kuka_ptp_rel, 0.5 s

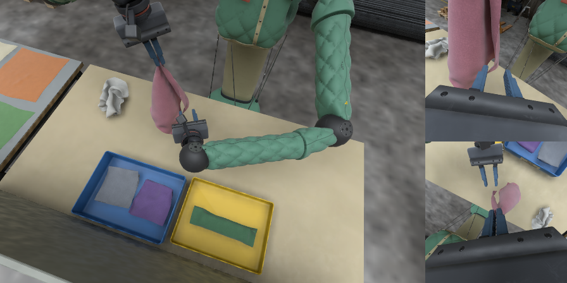R joints 88 49 -63 119 105 -103 -146, 639 -170 448, 0 18 -98, 63 -76 -14, 4. L joints 66 22 -69 89 135 -94 -80, 663 -96 244, -81 -45 -38, -49 87 0, 35. Torso joints 720. Base. Camera 988 84 847, -39 -9 -92, -31 95 4

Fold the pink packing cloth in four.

R: GRIP(6.6)
L: PTP_REL {A1 -1.12, A2 -0.21, A3 -0.16, A4 2.40, A5 -0.98, A6 1.98, A7 1.18}
